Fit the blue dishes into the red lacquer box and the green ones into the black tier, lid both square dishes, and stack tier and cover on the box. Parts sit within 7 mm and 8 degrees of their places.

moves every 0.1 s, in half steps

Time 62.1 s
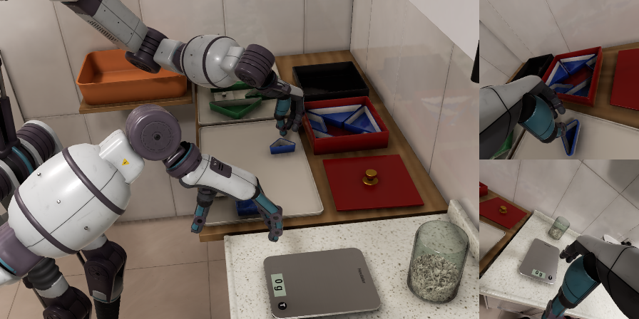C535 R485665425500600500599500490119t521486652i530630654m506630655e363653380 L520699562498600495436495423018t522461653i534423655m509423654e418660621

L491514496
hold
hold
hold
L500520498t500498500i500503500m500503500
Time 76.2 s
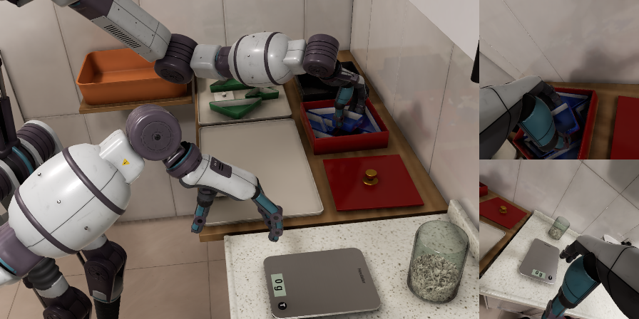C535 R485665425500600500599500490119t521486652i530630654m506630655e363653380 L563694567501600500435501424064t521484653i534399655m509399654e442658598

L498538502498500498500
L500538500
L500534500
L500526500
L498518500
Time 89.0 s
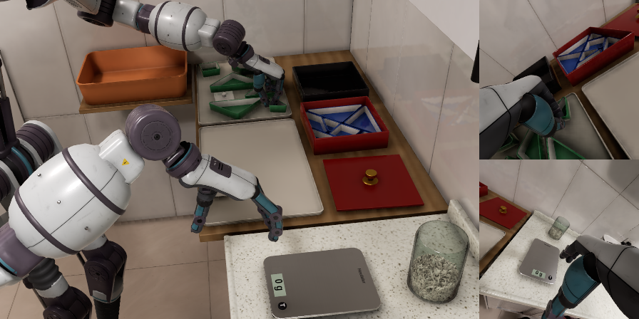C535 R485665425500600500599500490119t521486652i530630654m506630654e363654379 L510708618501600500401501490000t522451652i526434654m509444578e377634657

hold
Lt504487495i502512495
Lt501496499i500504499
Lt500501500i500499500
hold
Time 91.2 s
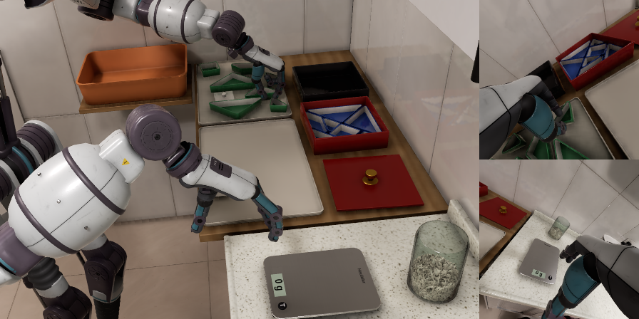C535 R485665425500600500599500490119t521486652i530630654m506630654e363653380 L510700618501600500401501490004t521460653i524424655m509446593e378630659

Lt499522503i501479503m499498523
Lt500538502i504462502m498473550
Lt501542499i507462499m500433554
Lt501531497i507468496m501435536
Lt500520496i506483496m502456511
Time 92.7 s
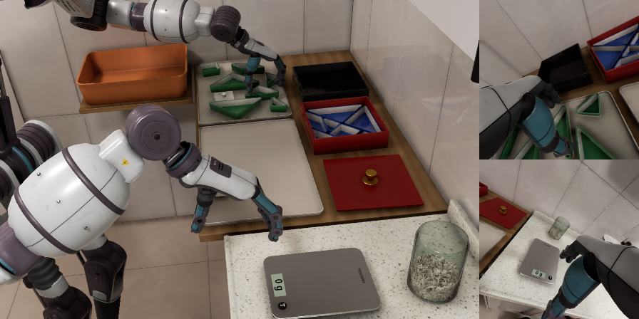C535 R485665425500600500599500490119t521486652i530630654m506630654e363653380 L506700638499600498410499455082t522493653i533389654m509392654e371637655

L476500602501444504500t500489500i500510500m500511500e488526480
L476500604501442504500t500489500i500511500m500511500e496526480
L476502604501442504500t500490500i500511500m500511500e501524482
L476498604500444502500t500491500i500511500m500511500
L476498604500444502500t500491500i500511500m500511500
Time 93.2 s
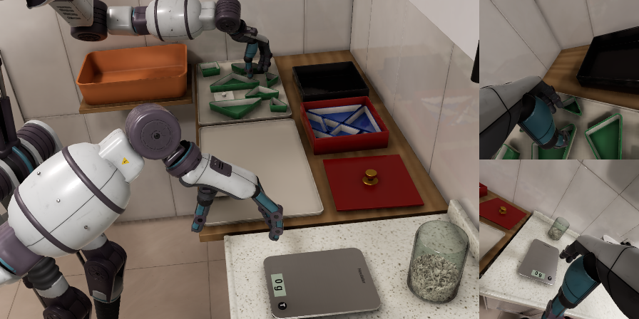C535 R485664425500600500599500490119t521486652i530630654m506630654e363653380 L501700662499600495440496420052t521479653i533404655m509407654e369643649

L474502604500444502500t500491500i500511500m500511500
L476500604500444502500t500491500i500511500m500511500e529512493
L477500598500446502500t500490500i500511500m500505500e536506498
L479500589500452502500t500490500i500505500m500505500e534504498
L486498568500462502500t500497500i500505500e530502499
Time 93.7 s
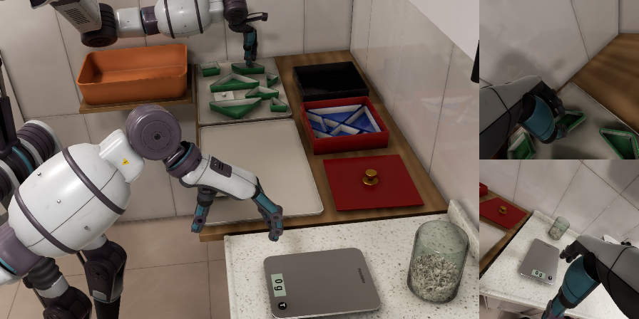C535 R485665425500600500599500490119t521486652i530630654m506630654e363653380 L495701688500600492484492402024t522465653i533420655m509420655e375647647

L490500546502474502500t500497500
L494502525502486502500t500498499i500503499
Lt500493498i500504499m500504499
Lt499500500i501500500m500501500
L498500500t500498500i500501500m500502499
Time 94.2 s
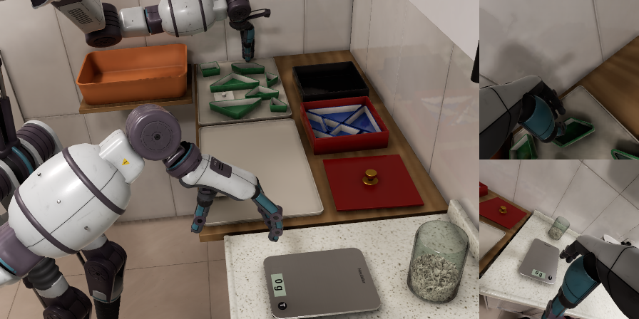C535 R485665425500600500599500490119t521486652i530630654m506630654e363653380 L494701695501600493497493400015t521460652i534424654m509425654e379647646

Lt500502501i500498500m500498500
L500512500t500499500i500502500m500503500
L504530497t500497501i500504501
L503538495t500496500i500504500m500504500
L501530496500502500500t500496500i500505500m500504500
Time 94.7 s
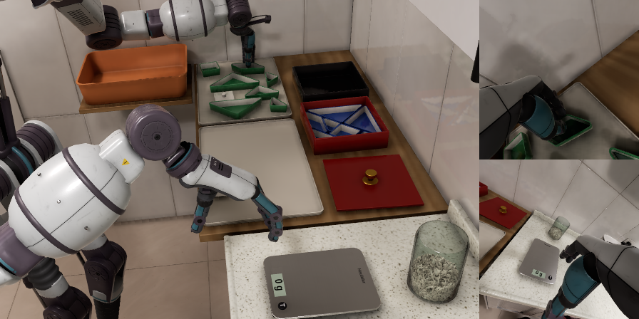C535 R485665425500600500599500490119t521486652i530630654m506630654e363654380 L494706694500600493497493400009t521457653i534428655m509428654e379648645

L500518498t500495500i500506500m500504501
Li500505500m500504500
Lt500496500i500506500m500505500
Lt500495500m500505500
Lt500496499i499502499m500501499
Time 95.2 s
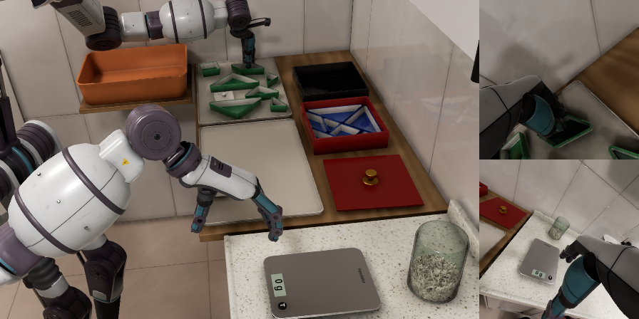C535 R485665425500600500599500490119t521486652i530630654m506630654e363653380 L494708694500600493496493400000t521454654i534434655m509433655e379649644

Lt501489496i499504497m500503497
Lt502483493i498507496m499506495
L500498502t502483493i498509496m499508496
L500486500t502484494i498509497
L500466500
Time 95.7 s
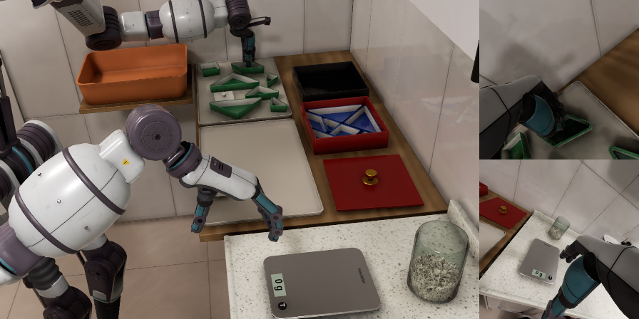C535 R485665425500600500599500490119t521486652i530630654m506630654e363654380 L494706694501600493496493400000t522451653i534433654m509433654e379649645

L507446493500504500500e499482516
L517426483500512500500e504476522
L534428465500524502500e506472523
L553442446500538502500e512474522
L570466426500552500500e518474521
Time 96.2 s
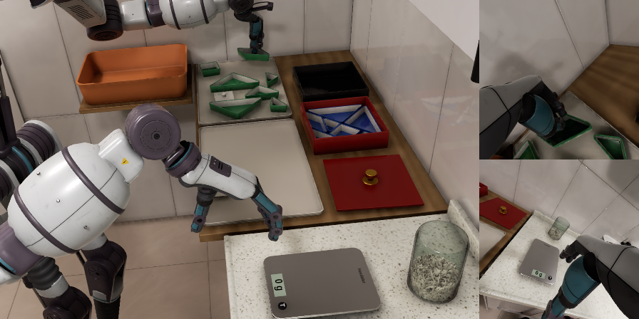C535 R485665425500600500599500490119t521486652i530630654m506630654e363653380 L502690685498600494474494403000t522451653i534434654m509433654e380643650

L580488414498560500500
L589494409498564500500
L589502409498564500500
L589502407498566498500e544472517
L589500407498566498500
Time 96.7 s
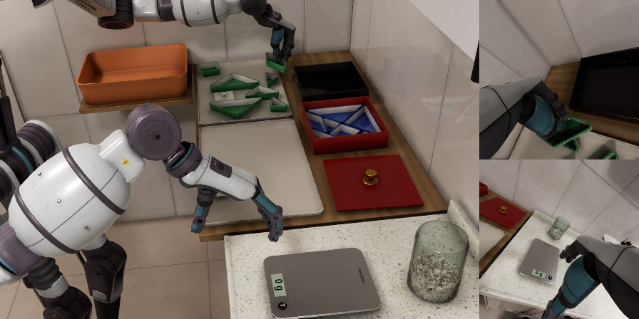C535 R485665425500600500599500490119t521486652i530630654m506630654e363653380 L524689661494600497426493434000t522451653i534434654m509433654e390636654

L589500407498566498500
L587500409496564499500
L584500414495562497500
L575500421497556496500
L558500439498544498500
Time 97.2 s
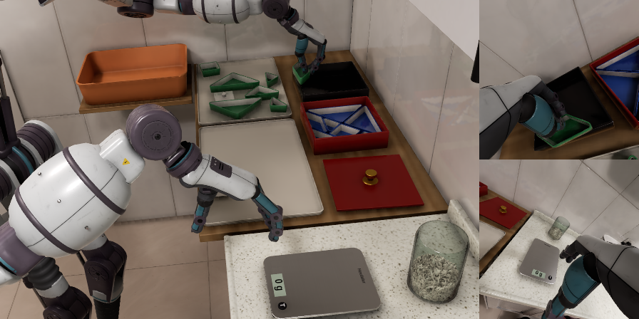C535 R485665425500600500599500490119t521486652i530630654m506630654e363653380 L545689638493600500402493482000t522451653i534434654m509433654e408629655

L539498458498528498500
L522500478498516498500
L509500492
hold
L500500500498500498500
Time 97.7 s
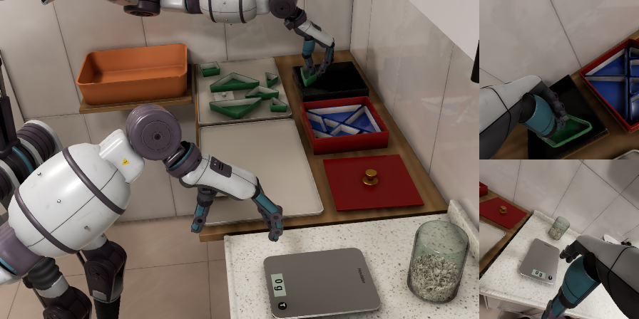C535 R485665425500600500599500490119t521486652i530630654m506630654e363653380 L549689634493600500401493492000t522451653i534434654m509433654e414628653

hold
hold
L504512499501496506500
L508528501504494513500
L508542501504496511500
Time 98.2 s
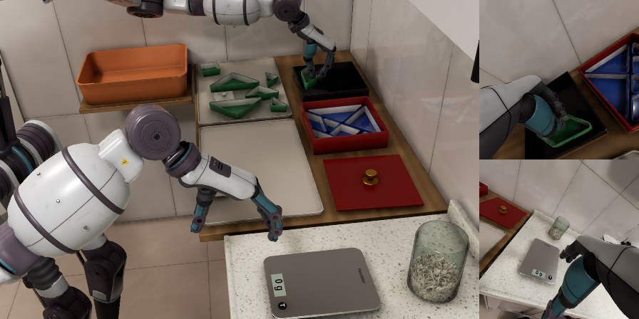C535 R485665425500600500599500490119t521486652i530630654m506630654e363653380 L550693634488599501401488489000t522451653i534434654m509433654e417629652

L504550499503498506500
L498554498
L494548501500500500500
L494536501
L496524501
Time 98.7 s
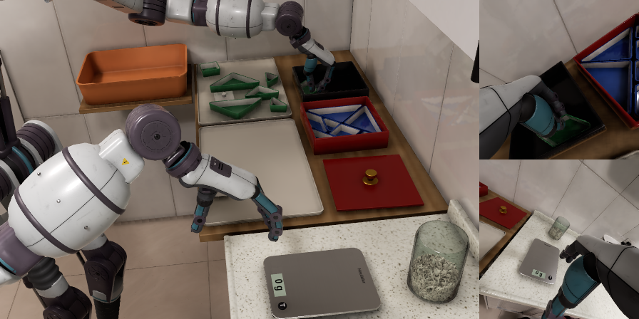C535 R485665425500600500599500490119t521486652i530630654m506630654e363653380 L549705634486599501402487489000t522451653i534434654m509433654e418633648

L498514500
hold
hold
hold
Lt501492498i499504499m500504499
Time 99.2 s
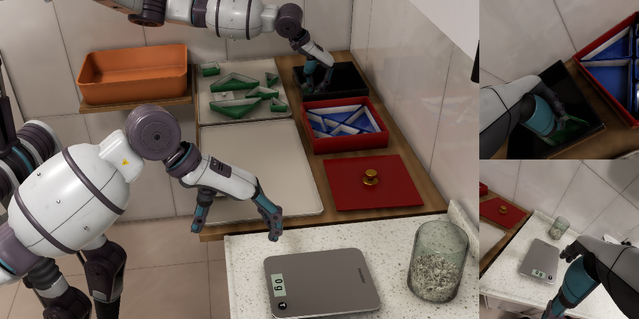C535 R485665425500600500599500490119t521486652i530630654m506630654e363653380 L549706634487599501401487489000t521451653i534434654m509433654e418634647

Lt500501500i500501500m500501500
Li500499500m500499500
hold
Lt500500499i500498500m500498500
Lm500498500
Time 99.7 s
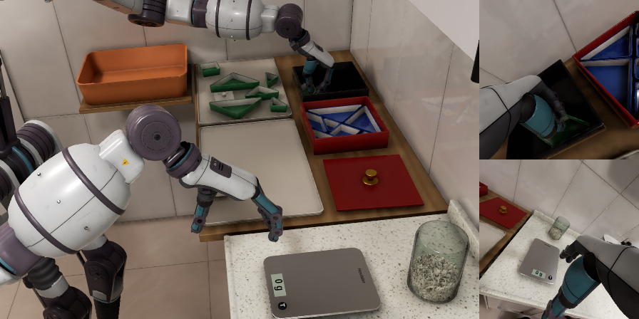C535 R485665425500600500599500490119t521486652i530630654m506630654e363653380 L549706634486599501402487489002t521454653i534432655m509431654e418634647

Lt500504500i500494500m500495500
Lt500508500i500492500m500493500
Lt500507501m500494500
Lt500504500
Li500498500
Lm500499500
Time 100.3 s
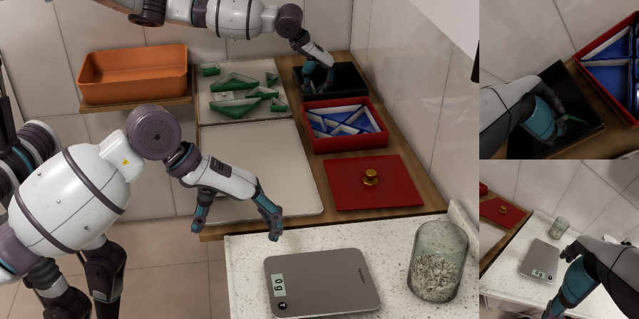C535 R485665425500600500599500490119t521486652i530630654m506630654e363653380 L549706634487599501402487489017t521461653i534424655m509424654e418634647

L500490500
L500472500t500500501
L500454500
L500440500e502468522
L500446500
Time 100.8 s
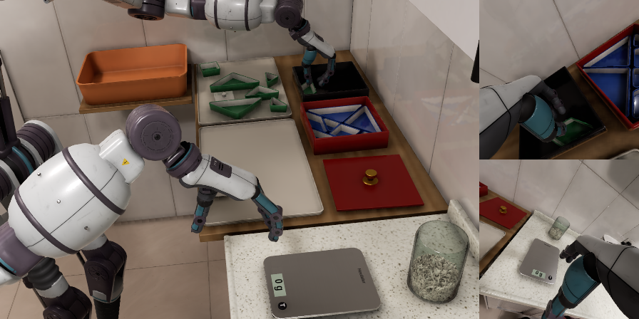C535 R485665425500600500599500490119t521486652i530630654m506630654e363653380 L549696634487599502401487489018t521461654i534423655m509423654e418630650

L500466500
L493486505500506500500
L480494516500516500500
L461500531498528498500
L443502543497540496500
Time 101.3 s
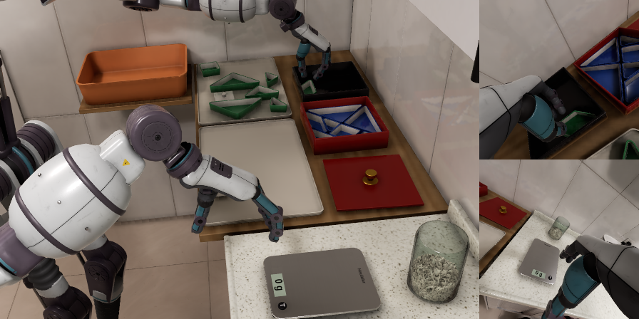C535 R485665425500600500599500490119t521486652i530630654m506630654e363653380 L545693637488599503401488500018t521461654i534423655m509423654e413624656

L430500553497548494500
L425500558495554495500
L424500562493556495500
L424500562493558497500
L431510557495552497500
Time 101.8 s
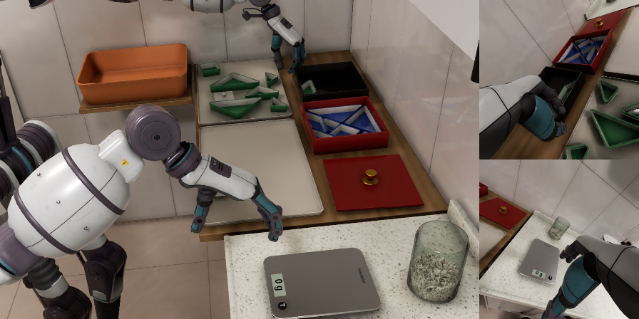C535 R485665425500600500599500490119t521486652i530630654m506630654e363653380 L525693654496600505414494551018t521461654i534423655m509423654e397619663

L442524549496544499500
L457534534496530501500
L477538520496518501500
L489532508498508502500
hold
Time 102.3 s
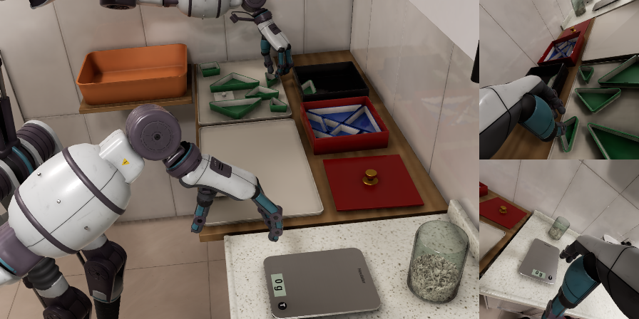C535 R485665425500600500599500490119t521486652i530630654m506630654e363653380 L517701661497600503426496567018t521461654i534423655m509423654e394624661

hold
hold
hold
L498520502t500495500i500504500m500503500
L499536504t500494500i500505500m500504500
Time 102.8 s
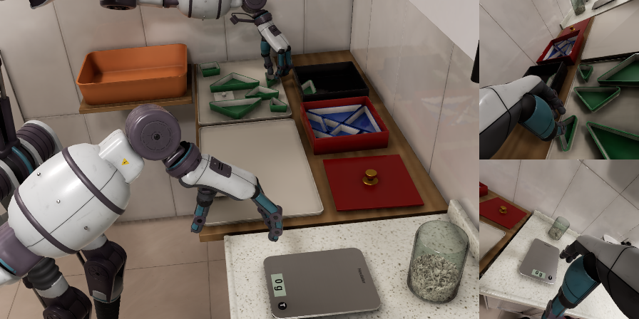C535 R485665425500600500599500490119t521486652i530630654m506630654e363653380 L517702661497600503426495567016t521460654i534424655m509423654e394624661

L498538502t500494500i500505500m500504500
L500522502t500494500i500505500m500505500
L500510500t500494500i500505500m500505500
Lt500494500i500506500m500505500
Li500506499m500505500
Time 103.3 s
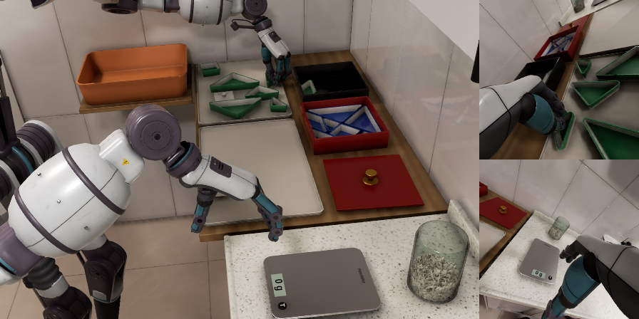C535 R485665425500600500599500490119t521486652i530630654m506630654e363653380 L517708661497600503426495567000t521452654i534432655m509431655e395627659

Lt500496498i499503499m500501499
Lt501490496i498504498m500503498
Lt502484494i498505498m499505497
L500498500t502484494i498507497m499506497
L500494500t502485495
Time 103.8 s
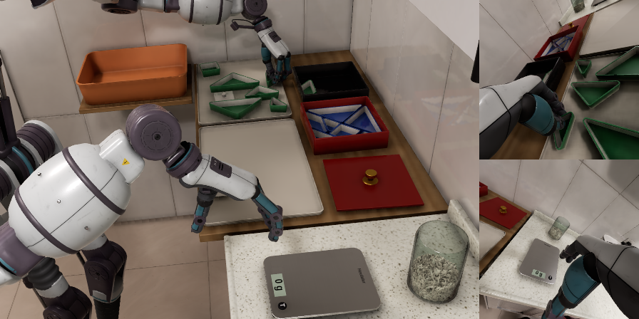C535 R485665425500600500599500490119t521486652i530630654m506630654e363653380 L517708661497600503426495567000t521450653i533432655m509431654e395627659

L500478500
L502458500m500506497
L515436493
L533426482
L563436464
